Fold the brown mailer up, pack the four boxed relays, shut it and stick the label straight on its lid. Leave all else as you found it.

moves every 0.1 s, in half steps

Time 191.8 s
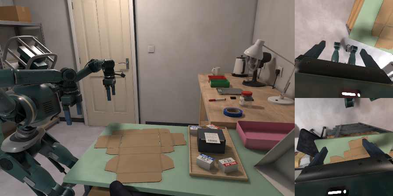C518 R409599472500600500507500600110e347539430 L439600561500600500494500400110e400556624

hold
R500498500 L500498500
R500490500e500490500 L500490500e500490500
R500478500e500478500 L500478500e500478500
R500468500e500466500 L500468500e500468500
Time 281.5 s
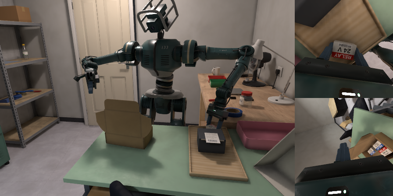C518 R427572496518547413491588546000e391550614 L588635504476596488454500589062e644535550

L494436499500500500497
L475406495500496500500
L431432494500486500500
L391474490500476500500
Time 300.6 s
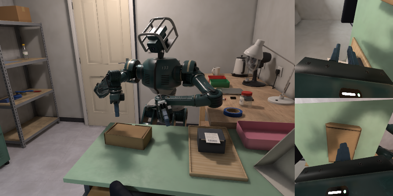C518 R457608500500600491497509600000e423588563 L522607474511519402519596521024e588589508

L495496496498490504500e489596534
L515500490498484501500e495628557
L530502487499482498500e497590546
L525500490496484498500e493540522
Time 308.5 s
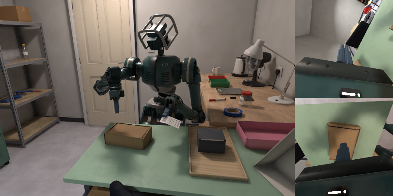C518 R457602500500600491497509600000e423583563 L517594465468504405489599508000e580637556

R500446500e501450497 L500446500e497454492
R500450500e501454497 L500452500e499456496
R500458500e500458500 L500458500e500458500
R500462500e500460500 L500462500e501458502
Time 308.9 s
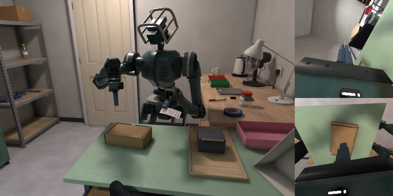C518 R457591500500600491497509600000e423573562 L517584465468504405489599508000e580628555

R500462500e500460500 L500462500e501460502
R500462500e500460500 L500462500e501460502
R500460500e500460500 L500460500e499460503
R500458500e500458500 L500458500e501458502
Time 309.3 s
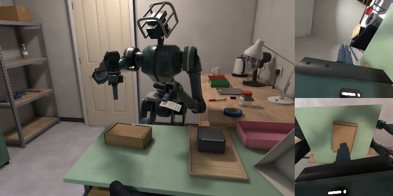C518 R457582500500600491497509600000e423564562 L517575465468504405489599508000e580619556

R500458500e500458500 L500458500e500458500
R502462499e500460500 L500462500e501460502
R500474500e499468503 L500474500e501464509
R500488500e499484503 L500488500e501480509
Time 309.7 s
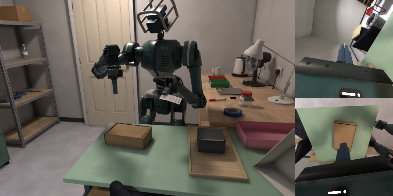C518 R457575500500600491497509600000e423556562 L517568465468504405489599508000e580610556

hold
hold
hold
hold
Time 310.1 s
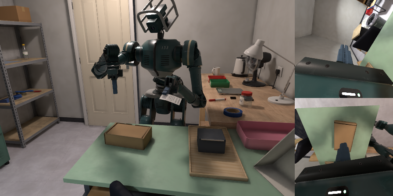C518 R457576500500600491497509600000e423555563 L517568465468504405489599508000e580609557

hold
L497498499500502500500
L487496499500504500500
L473494499500510500500e504492481
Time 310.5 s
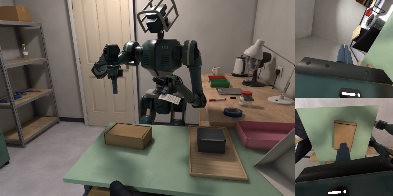C518 R457575500500600491497509600000e423555563 L515568465466504406490599508000e580609556

L457490501500516500500e509486467
L445488504499520503500e514480457
L431486509499526503500e517474447
L421488513500532500500e523466438
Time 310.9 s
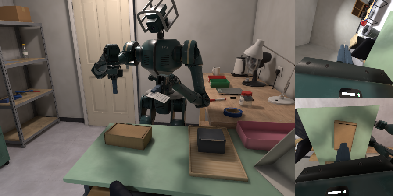C518 R457575500500600491497509600000e423555563 L502565466451503413490599510000e582605547

L418492518500536500500e531456432
L419498524499538503500e539446430
L426506527499540503500e541440433
L433512529501540502500e541436436
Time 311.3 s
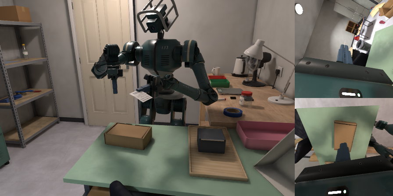C518 R457575500500600491497509600000e423555563 L485565471429502430492599512000e589595533

L441516534501540502500e536430439
L449522535501540502500e533428446
L454530536501542502500e528430452
L461536539501546502500e522436461
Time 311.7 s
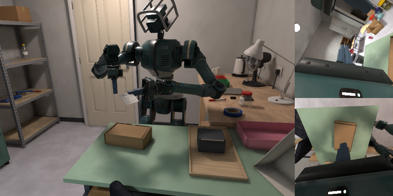C518 R457575500500600491497509600000e423555563 L474571479411502454494599515000e595581521

L473544538503548501500e515450473
L486548536503546501500
L499548534501542502500e508490497
L510546529501538502500e505504504
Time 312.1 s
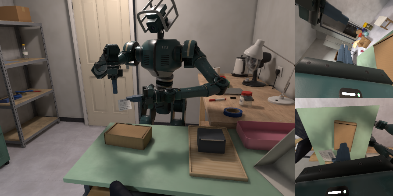C518 R457575500500600491497509600000e423555563 L472581486401501484498598517000e597574518

L520548525503536501500e504512509
L526544521503534501500e504512509
L533540516500532500500
L538538513500528500500
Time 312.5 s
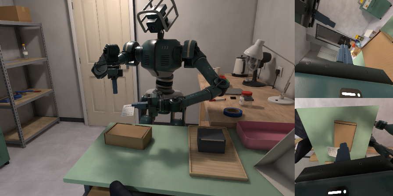C518 R457575500500600491497509600000e423555563 L479590490400501509503598519000e598576520

L542534508503524501500
L545528505503522501500
L544524504501520502500
L541520503500516500500
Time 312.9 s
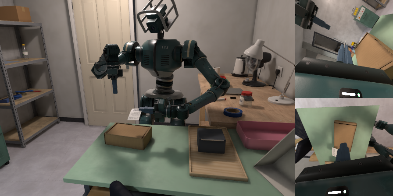C518 R457575500500600491497509600000e423555563 L488596491403500524505598520000e600576520

L536514502500512500500
L529510500500510500500
L519508499500508500500e501492494
L510504500e501492494
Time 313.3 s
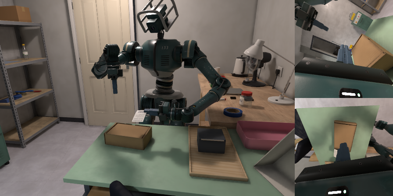C518 R457575500500600491497509600000e423555563 L494598491405500530507598519000e601575520

hold
L501500502
hold
hold
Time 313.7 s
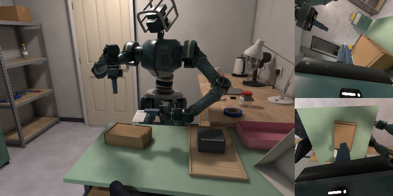C518 R457575500500600491497509600000e423555563 L494598491405500530507598519000e601575520

R500544500e483504514 L480518506
R498586501e468506527 L460536513501502502500
R496606501e469506526 L451546517
R496604501e481520522 L453546516
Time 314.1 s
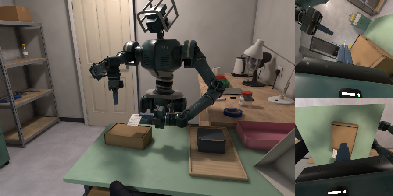C518 R457593500500600492496508600000e419556566 L486606494405499531506598520000e594579520

R497604502 L461550514
R498596501 L468550510
R497560499 L482532505
L494512502
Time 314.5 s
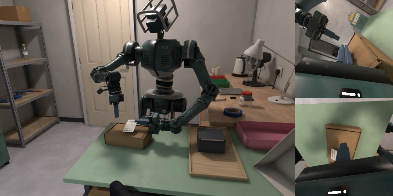C518 R456609500501600492496508600000e418564570 L481614496405499531506598520000e586584522

hold
hold
L500500500502500499500
hold
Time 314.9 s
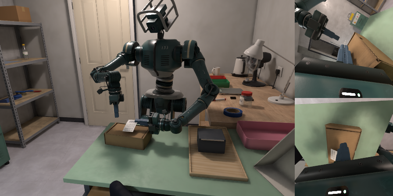C518 R456609500501600491496509600000e418564570 L481614496405500531506598520000e586584522

R516504484 L503506501
R542512459 L503516501
R565520439 L504524502
R570520432 L503526505
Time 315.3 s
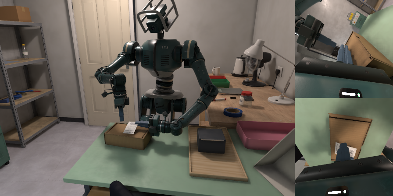C518 R466612491501600492496508600000e427563563 L481618496405500531506598521000e585585522

R558532443 L502520506
R540552463 L501510504
R522558482 L500502500
R507546493 L499500498
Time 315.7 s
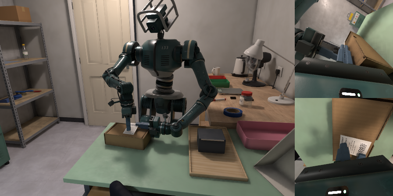C518 R474622484500600492496508600000e441565557 L482620497405500531506598520000e585586523

R501534497 L499500496
R500530500 L499500496
R500524500 L499498496500500500514
R500524500 L499494498
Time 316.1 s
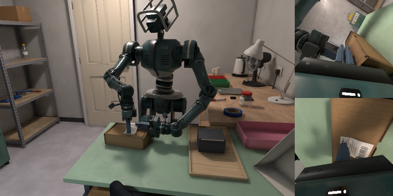C518 R474624484500600491496509600000e442566557 L481619496405500531506598520009e584586523

L508494497
L521500495
L531500488
L532500490
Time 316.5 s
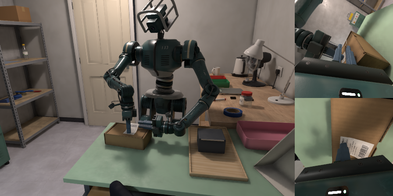C518 R474624484500600491496509600000e442566557 L486618495405500531506598520014e587585523

L537488501
L544464518
R501516502 L550446531
R501500504 L552440537500500500500
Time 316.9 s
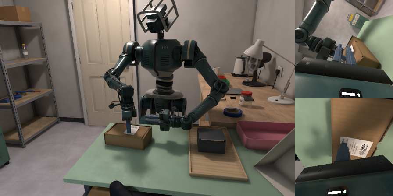C518 R474624484500600491496509600000e442566557 L496610500405500531507598520014e600582524

R507492517 L553438539
R513492537 L553436541
R511502541 L540450533500500500526
R505522525e485512513 L519476516
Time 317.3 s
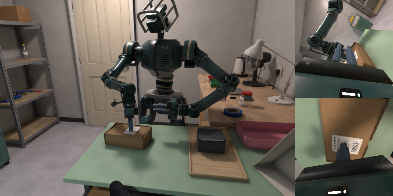C518 R476624490500600491496509600000e437569560 L506598508405501530507598520021e616573529

R503528508
R501522502 L499502498
R501514504
R502498506
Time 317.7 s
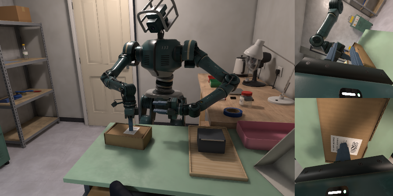C518 R476624491500600491496509599000e436569560 L506598507405500531507598520040e617573529

R506490520
R513490537
R513504540
R507524524
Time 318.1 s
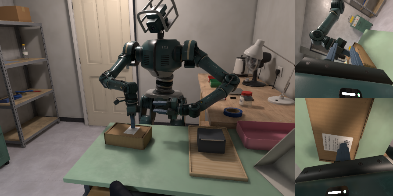C518 R478624498500600491496509600000e433571563 L506598508405500531507598520040e617573529

R503528508
hold
R501520502
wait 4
L499502496
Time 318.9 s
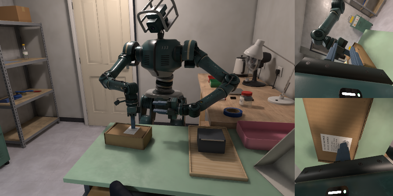C518 R478625498500600490496510599000e433571563 L506598508405500531507598520040e617573529

hold
hold
hold
R488482508502500499510
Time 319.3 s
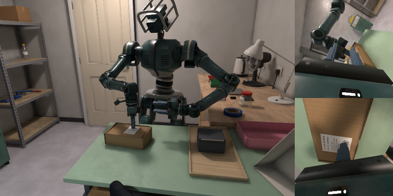C518 R478625498500600491496509599000e433571563 L506598507405500531507598520040e617573529

R474448515502500499515
R457434525
R446446537500500500519
R439458542
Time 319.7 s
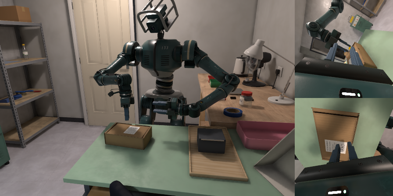C518 R468613504500600491496509600027e424568568 L506598507405500531507598520040e617573529

R439460542500500500516
R439460542
R442462540
R464478525e468482524 L500502500
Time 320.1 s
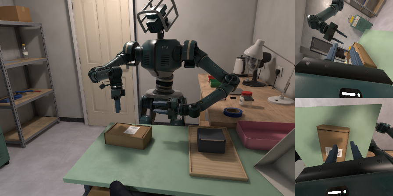C518 R456605513500600491497509599039e412565577 L506598507405500531507598520040e617573529

R488492508
R500500500
hold
hold
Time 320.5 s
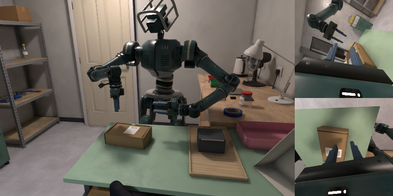C518 R455604513500600491497509600039e410564578 L506599507405500531507598520040e617573529

hold
hold
R502502499
hold
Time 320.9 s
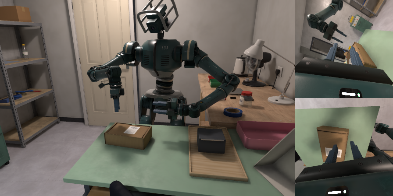C518 R456605513500600491496509600039e411564578 L506599507405500531507598520040e617573529

hold
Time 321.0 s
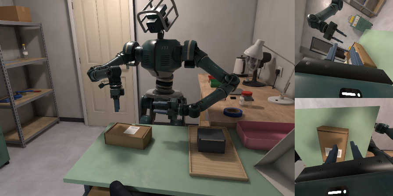C518 R456605513500600491497509600039e411564578 L506599507405500531507598520040e617573529

hold
hold
hold
hold
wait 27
done
